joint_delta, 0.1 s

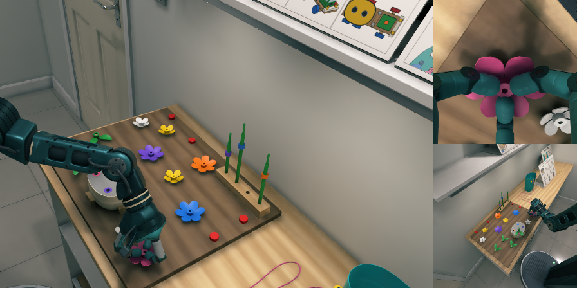R joints 39 12 69 -31 -53 -127, 373 -296 842, 0 0 -100, -20 98 0, 12, tips 0 -14 136, 13 7 136, -12 7 136. Torso joints 840. Base. Camera 119 -850 1634, 49 62 -61, 82 -58 7

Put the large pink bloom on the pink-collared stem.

R500494530510479483488t500505497i491495494m508495494 B500500500
